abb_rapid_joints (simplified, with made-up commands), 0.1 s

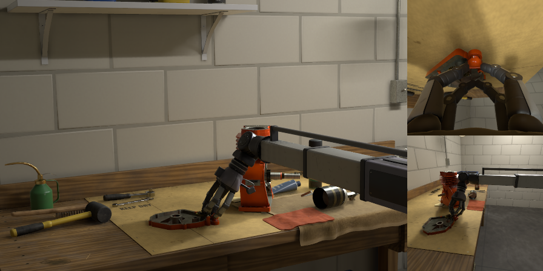R joints 46 210 212 34 -82 -169, 797 -579 46, 49 28 -82, -50 86 0, 17, tips 18 -17 146, 18 17 146, -18 6 146, -18 -6 146. Torso joints 783. Camera 245 1074 531, 32 -94 -14, -95 -32 -2
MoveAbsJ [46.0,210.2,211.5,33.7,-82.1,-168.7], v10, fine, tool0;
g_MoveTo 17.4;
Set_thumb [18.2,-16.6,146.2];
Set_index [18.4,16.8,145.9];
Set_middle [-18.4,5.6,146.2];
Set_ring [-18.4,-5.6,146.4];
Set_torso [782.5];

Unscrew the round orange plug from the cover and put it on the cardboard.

g_MoveTo 2.4;
Set_thumb [18.2,-8.8,143.3];
Set_index [18.4,6.8,142.5];
Set_middle [-18.4,-5.4,141.1];
Set_ring [-18.4,6.4,141.1];
